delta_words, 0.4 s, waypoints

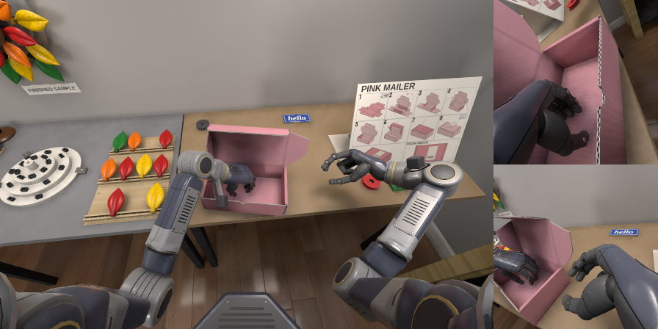R 240 497 352, -80 59 -11, -21 -11 97, 31, tips 16 24 124, 24 70 126, 6 69 126, -10 40 67, -21 39 60. L -20 615 364, -2 100 7, -91 0 -41, 30, tips 15 -24 124, 21 -69 125, 4 -70 125, -13 -70 122, -28 -72 109. Base. Head 0 52. Camera 1432, 0 79 61, 100 0 0

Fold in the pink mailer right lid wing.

R left 1 near 1 tipaway 0 open 1t500501501i500500500m500500500r500500500l500500500 L left 2 down 17 near 1 tipaway 0 close 3t500495500i500501500m500500499l500500500 B500500500 E500500
